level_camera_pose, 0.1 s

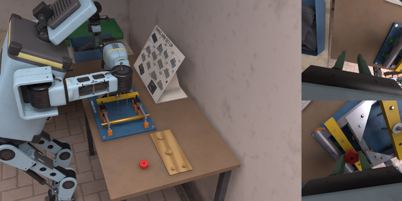R -199 935 1449, -1 100 0, 0 0 -100, 39. L -310 855 1726, 0 100 0, 33 0 -94, 36. Base. Camera 1036, 1 60 80, 100 -2 0
R450734612499600500500500400039 L422714682500600500533500406036 B500500500

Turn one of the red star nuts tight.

R451734612500600500473500404031 L423714682
